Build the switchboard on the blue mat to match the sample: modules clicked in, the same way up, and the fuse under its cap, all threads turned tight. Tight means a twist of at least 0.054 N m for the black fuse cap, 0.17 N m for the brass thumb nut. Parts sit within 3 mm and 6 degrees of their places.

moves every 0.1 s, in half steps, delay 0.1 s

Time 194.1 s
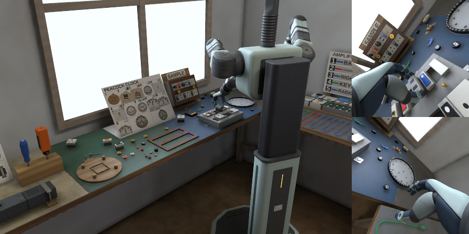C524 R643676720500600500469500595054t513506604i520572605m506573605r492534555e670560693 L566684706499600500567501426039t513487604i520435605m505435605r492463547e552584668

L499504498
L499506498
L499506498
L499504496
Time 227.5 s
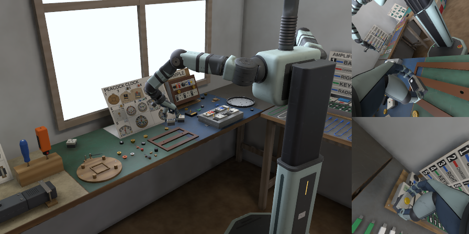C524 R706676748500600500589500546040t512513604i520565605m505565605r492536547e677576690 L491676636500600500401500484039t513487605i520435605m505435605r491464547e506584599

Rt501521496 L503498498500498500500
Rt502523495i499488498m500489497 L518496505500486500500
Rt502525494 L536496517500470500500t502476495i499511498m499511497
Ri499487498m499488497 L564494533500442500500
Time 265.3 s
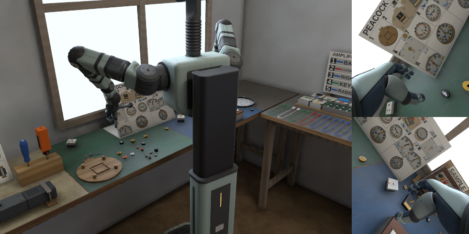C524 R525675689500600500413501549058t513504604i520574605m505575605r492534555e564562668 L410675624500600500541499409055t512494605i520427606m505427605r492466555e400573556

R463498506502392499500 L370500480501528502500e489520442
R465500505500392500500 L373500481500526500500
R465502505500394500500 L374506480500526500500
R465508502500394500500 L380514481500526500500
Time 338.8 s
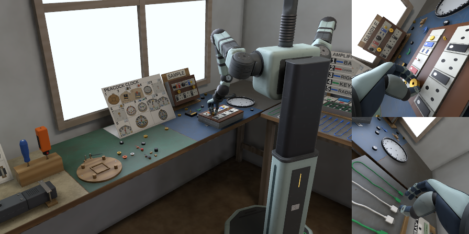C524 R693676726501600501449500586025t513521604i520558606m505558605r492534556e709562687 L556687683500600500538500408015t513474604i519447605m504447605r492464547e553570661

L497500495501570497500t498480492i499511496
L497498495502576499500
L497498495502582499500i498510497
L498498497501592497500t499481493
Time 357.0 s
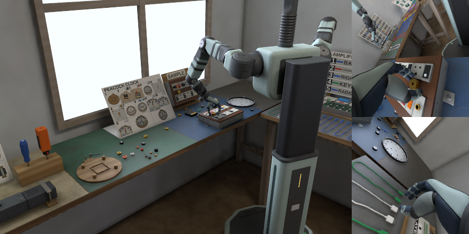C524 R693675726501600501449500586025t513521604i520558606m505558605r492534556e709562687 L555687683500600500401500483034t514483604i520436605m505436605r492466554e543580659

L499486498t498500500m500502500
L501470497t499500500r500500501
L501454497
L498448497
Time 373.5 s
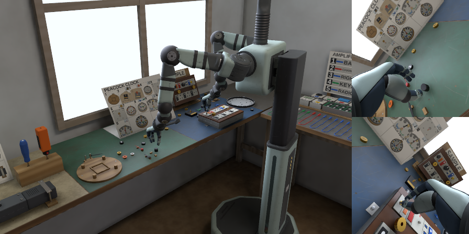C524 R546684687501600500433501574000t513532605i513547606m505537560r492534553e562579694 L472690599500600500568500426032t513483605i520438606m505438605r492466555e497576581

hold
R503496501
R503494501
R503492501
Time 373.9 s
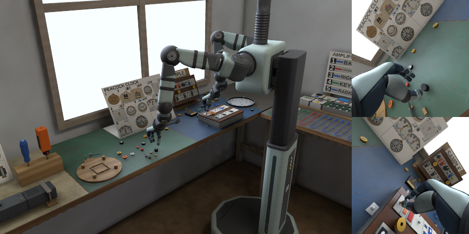C524 R546683687501600500433501574000t513531605i513547606m505537560r492534553e562578694 L472690599500600500567500426032t513483605i520438606m505438605r492466555e497576581

R503492501
R502494499
hold
R504498499
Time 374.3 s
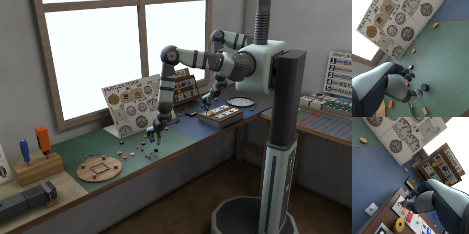C524 R545682687501600500433501574000t513531605i513547606m505537560r492534553e562577694 L472690599500600500567500426032t513483605i520438606m505438605r492466555e497576581

hold
R503498501
hold
hold
R504500502
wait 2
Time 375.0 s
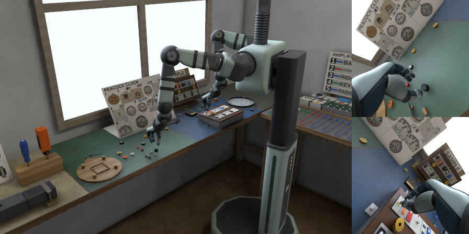C524 R546682687501600500433501574000t513531605i513547606m505537560r492534553e562577694 L472690599500600500567500426032t513483605i520438606m505438605r492466555e497576581

hold
R503500501
hold
R504502502
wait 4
R503500501
R501502502
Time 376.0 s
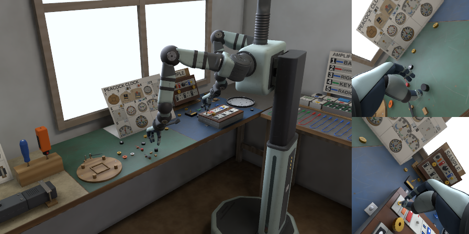C524 R546683687501600500433501574000t513531605i513547606m505537560r492534553e562577695 L472690599500600500567500426032t513483605i520438606m505438605r492466555e497576581

hold
hold
R504500502
hold
R503502501
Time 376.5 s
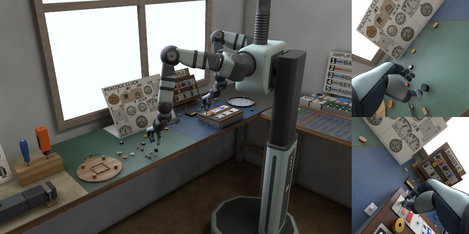C524 R546683688501600500433501574000t513531605i513547606m505537560r492534553e562578695 L472690599500600500567500426032t513483605i520438606m505438605r492466555e497576581

hold
R503502501
R503502501
hold
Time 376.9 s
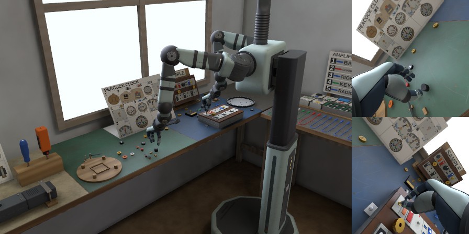C524 R546683688501600500433501574000t512532605i513547606m505537560r492534553e562578695 L472690599500600500567500426032t513483605i520438606m505438605r492466555e497576581

hold
R504498499
R504496499
R502494499
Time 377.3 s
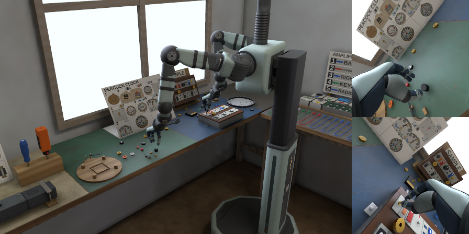C524 R546683687501600500433501574000t512531605i513547606m505537560r492534553e562578695 L472690599500600500568500426032t513483605i520438606m505438605r492466555e497576581

R502490499
R503492501
R503494501
R503496501
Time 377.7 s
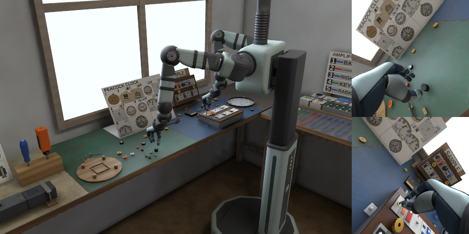C524 R546682687501600500433500574000t512531605i513547606m505537560r492534553e562577695 L472690599500600500567500426032t513483605i520438606m505438605r492466555e497576581

hold
hold
R502502503
R503504505
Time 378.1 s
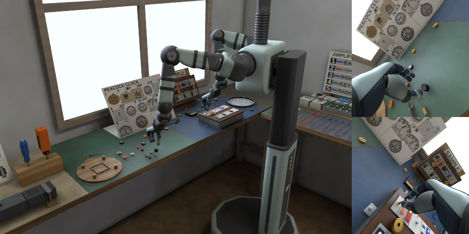C524 R545682688501600500433501574000t512531605i513547606m505537560r492534553e562577695 L472690599500600500567500426032t513483605i520438606m505438605r492466555e497576581

R503504505
hold
R503502501
hold
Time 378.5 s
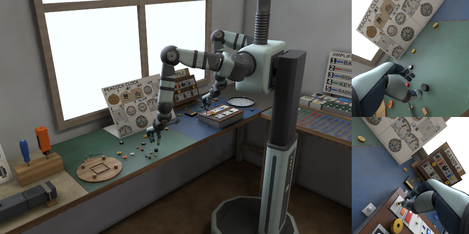C524 R545683688501600500433501574000t512531605i513547606m505537560r492534553e562577695 L472690599500600500567500426032t513483605i520438606m505438605r492466555e497576581

R503500501
R503502501
hold
R503502501
hold
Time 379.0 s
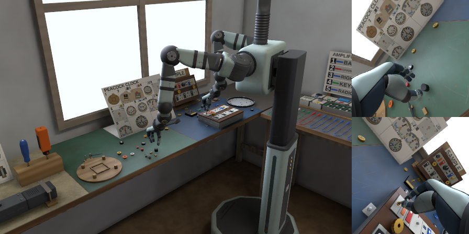C524 R545683688501600500433501574000t512531605i513547606m505537560r492534553e562578695 L472690599500600500568500426032t513483605i520438606m505438605r492466555e497576581

hold
hold
hold
R503496501
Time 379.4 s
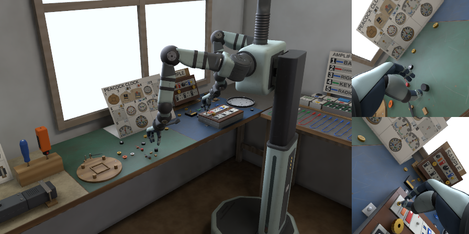C524 R545683688501600500433501574000t512532605i513547606m505537560r492534553e562578695 L472690599500600500568500426032t513483605i520438606m505438605r492466555e497576581

R503492501
R504490499
R504492499
R503494501
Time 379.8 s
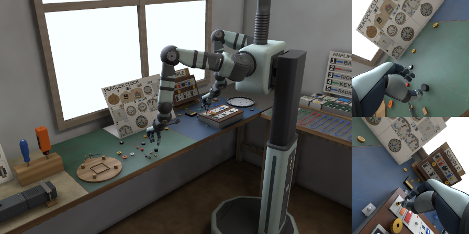C524 R546682688501600500433501574000t512531605i513547606m505537560r492534553e563577696 L472690599500600500567500426032t513483605i520438606m505438605r492466555e497576581

hold
hold
hold
R503500498502498503500
R505502497503498505500
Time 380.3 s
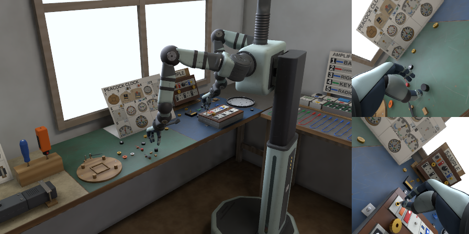C524 R545682688501600500432500574000t512531605i513547606m505537560r492534553e562577695 L472690599500600500567500426032t513483605i520438606m505438605r492466555e497576581

R507504495506500505500
R507504495507502507500
R505502497507500507500
R505502497506500505500
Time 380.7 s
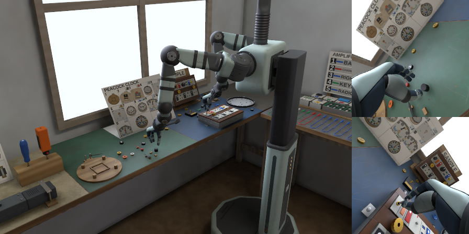C524 R546682688496600505432494573000t512531605i513547606m505537560r492534553e560580689 L472690599500600500568500426032t513483605i520438606m505438605r492466555e497576581

hold
R504500499501500502500
hold
hold
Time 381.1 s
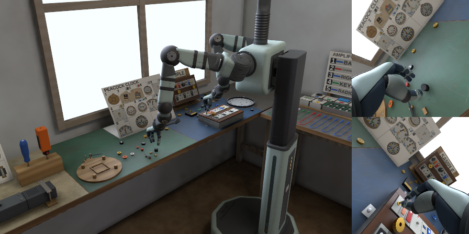C524 R546683687494600507432491573000t512531605i513547606m505537560r492534553e560581687 L472690599500600500567500426032t513483605i520438606m505438605r492466555e497576581

R503500501
hold
R503502501
R503504501
R503504501
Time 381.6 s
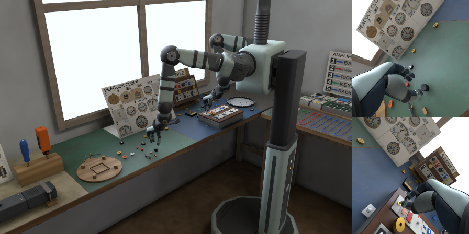C524 R546683687494600507432491573000t512531605i513547606m505537560r492534553e559582687 L472690599500600500567500426032t513483605i520438606m505438605r492466555e497576581

R503504501
hold
R503502501
hold
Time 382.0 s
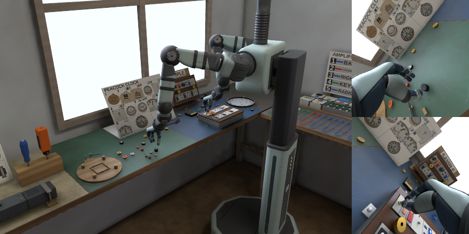C524 R546684688494600507432491573000t512531605i513547606m505537560r492534553e559582687 L472690599500600500567500426032t513483605i520438606m505438605r492466555e497576581

hold
hold
R503502501
R503504501
R503508498
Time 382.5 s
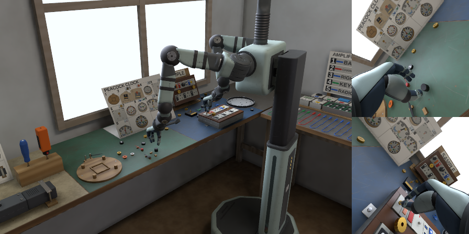C524 R546685688494600507432491573000t512531605i513547606m505537560r492534553e559583687 L472690599500600500568500426032t513483605i520438606m505438605r492466555e497576581

R504512499
R503512501
R503508501t500501499
Rt500501500i500499500
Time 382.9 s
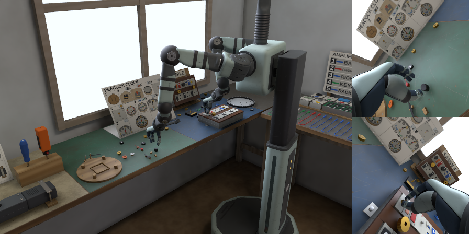C524 R546687688494600507432491573000t512531604i513547606m505537560r492534553e559585687 L472690599500600500568500426032t513483605i520438606m505438605r492466555e497576581

Rt501500500i500501500
Rt500499500
Ri500501500
Rt500499500i500501500
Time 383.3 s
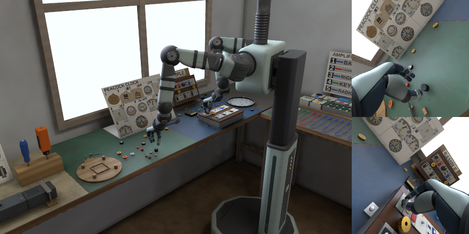C524 R546687687494600507432491573000t513530605i513548606m505537560r492534553e559585686 L472690599500600500567500426032t513483605i520438606m505438605r492466555e497576581

Rt500497500i500503500
Rt500495500i499506500m500500501r500500501
Rm500500502r500500502
hold
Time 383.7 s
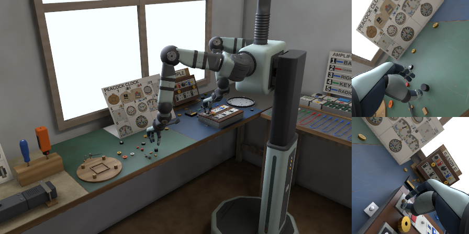C524 R546687687494600507432491573006t512526605i513553606m505537561r492534554e559585686 L472690599500600500567500426032t513483605i520438606m505438605r492466555e497576581

hold
Rm500500501r500500501
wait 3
R503498501
R503488501
R503476501
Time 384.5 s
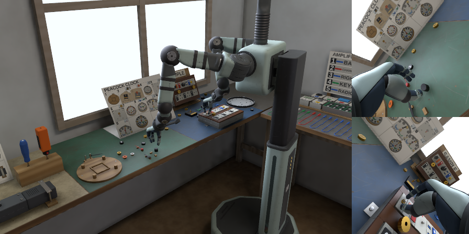C524 R546686687494600507432491573008t513525604i513554606m505537562r492534555e559584687 L472690599500600500567500426032t513483605i520438606m505438605r492466555e497576581

R503460501
R504450499
R504454499
R503466501e509472513
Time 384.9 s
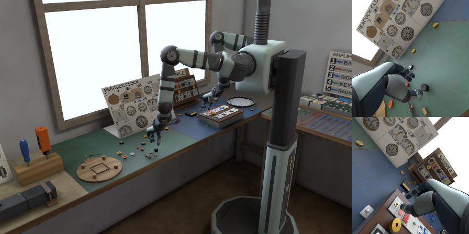C524 R546677687494600507432491573008t513525604i513554606m505537562r492534555e561576687 L472690599500600500567500426032t513483605i520438606m505438605r492466555e497576581

R503482501
hold
hold
hold
hold
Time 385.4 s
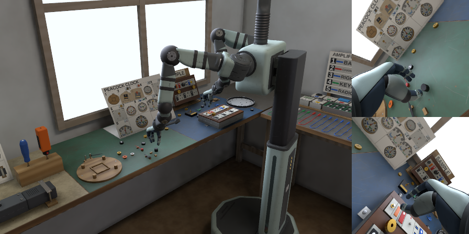C524 R546675687494600507432491573008t513525604i513554606m505537562r492534555e561574688 L472690599500600500567500426032t513483605i520438606m505438605r492466555e497576581

hold
Rt500496501i500505501m500500504
Rt500486502i499517502m499503518
Rt500474501i504527500m498522536
Rt500470498i505526498m498541537
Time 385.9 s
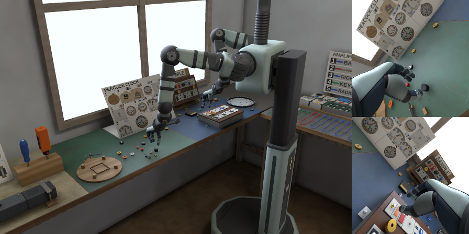C524 R546675687494600507432491573031t512512607i513570608m504540583r492534555e561574688 L472690599500600500568500426032t513483605i520438606m505438605r492466555e497576581

Rt500478497i505519497m500542523
Rt500488497i505510498m502533507
Rm502518500
hold
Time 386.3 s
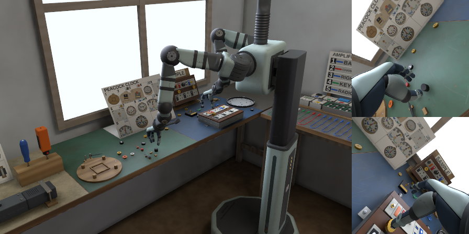C524 R546675687494600507432491573081t512490603i519588604m505587606r492534555e561574688 L472690599500600500568500426032t513483605i520438606m505438605r492466555e497576581

hold
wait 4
R504498502t500503501i500498501
R510498518t500508501i500493501m500496500 L504498502
R516500537t500511501i500490501m500493500 L507500503
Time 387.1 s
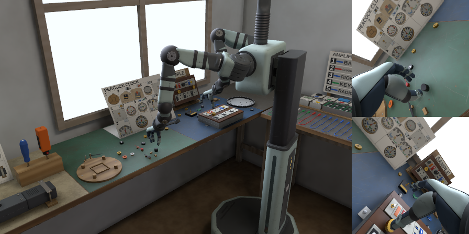C524 R546675688494600507432491573081t512491604i520588605m505590605r492534555e562574690 L472690599500600500568500426032t513483605i520438606m505438605r492466555e497576582

R528500568499498498500t500512500i500489500m500490500
R537498596t500511500i500490500m500489500 L505500504
R545498615497496499500t500511500i500490500m500489500
R547498621497496499500t500507500i500495500m500489500e618474657
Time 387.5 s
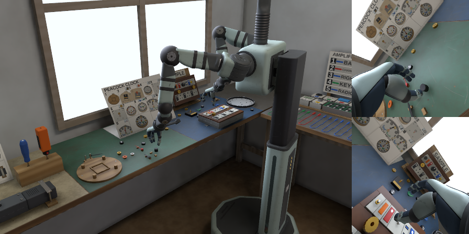C524 R552675704495600506431492572058t512506605i520574605m505577605r492534555e571570710 L472690599500600500567500426032t513483605i520438606m505438605r492466555e496577582

R547498621499498498500t500505500i500495500m500495500e652476653
R546496619499498498500i500496500m500495500e670482626
R537496618499496498500t500502500i500499500m500499500
R527496620499496498500t500502500i500499500m500499500r500500499 L503498498
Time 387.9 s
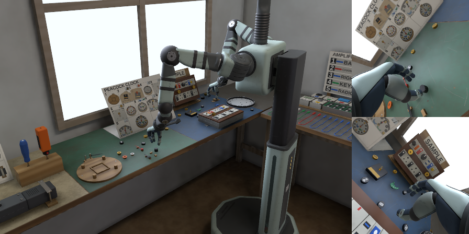C524 R562675730496600504430494572044t512512605i520567605m505569605r492534555e604566736 L472690600500600500567500426032t513483605i520438606m505438605r492466555e496577581

R505498620498496497500t500501500i500499500m500498500r499500500
R482498619496494498500t500502500i500498500
R466498620t500499500i500499500m500499500r500500501
R459500620499496498500t500499500m500499500
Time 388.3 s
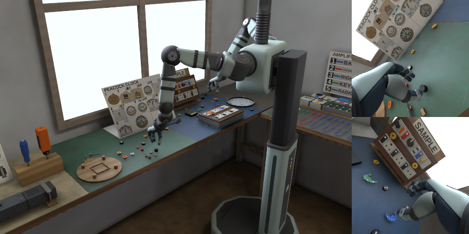C524 R561675755498600502428497569041t512513605i520566605m505567605r491534555e616567740 L473690600500600500568500426032t513483605i520438606m505438605r492466555e497577582

R459512613
R462526607499498498500
R469548592
R473564577500498500500
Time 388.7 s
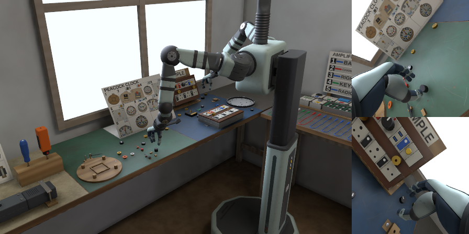C524 R552679779500600501427499568042t512512605i520566605m505567605r492534556e609578741 L473690600500600500567500426032t513483605i520438606m505438605r492466555e497577582

R483560553
R488542532500500500500
R496522515
hold
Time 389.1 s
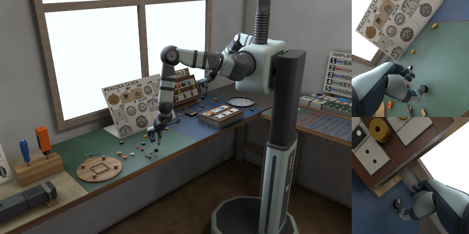C524 R549691790501600500426500567042t512512605i520566605m505567605r492534556e603591741 L473690600500600500567500426032t513483605i520438606m505438605r492466555e497577581

hold
hold
hold
hold
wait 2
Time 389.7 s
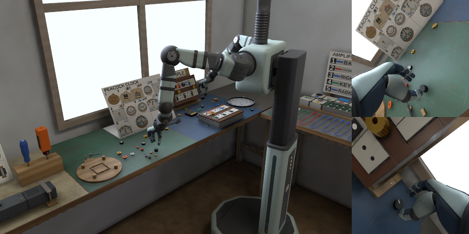C524 R549691790500600500426500567042t512512605i520566605m505567605r492534556e603591741 L473690600500600500568500426032t513483605i520438606m505438605r492466555e497577581

R501498497
hold
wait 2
R504504502
R505512504
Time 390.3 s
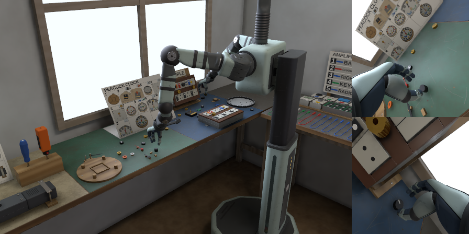C524 R548691790500600500426500567042t512512605i520566605m505567605r492534556e603591741 L473690600500600500567500426032t513483605i520438606m505438605r492466555e496577581

R505518504498500501500
R506522505
R505526504
R503528501
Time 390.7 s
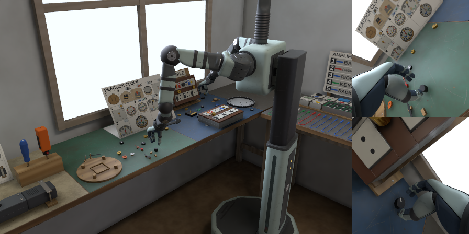C524 R549696791500600499426500567042t512512605i520566605m505567605r492534556e603597741 L473690600500600500567500426032t513483605i520438606m505438605r492466555e496577581

R502522499
R502516499
R502508499
hold
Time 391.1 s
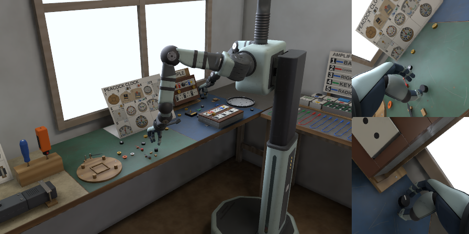C524 R549700791500600500426500567042t512512605i520566605m505567605r492534556e602601740 L473690600500600500567500426032t513483605i520438606m505438605r492466555e496577581

hold
Rt500502500i500498500m500498500
Rt500505500i500495500m500495500
Rt500508500i500491500m500492500
Rt500510500i500495500m500490500
